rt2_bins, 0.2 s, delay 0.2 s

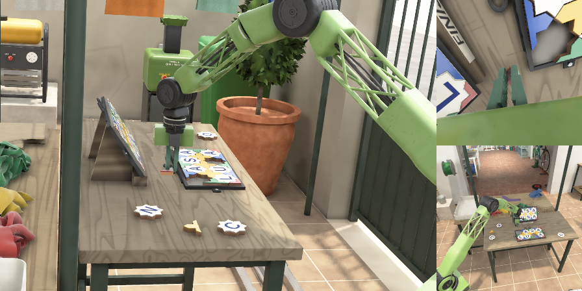R 995 28 40, 0 0 -100, -70 -72 0, 9. Base. Camera -202 1450 699, 56 -77 -29, -79 -61 9

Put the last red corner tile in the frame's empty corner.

0 118 121 128 128 128 68 255 128 128 128
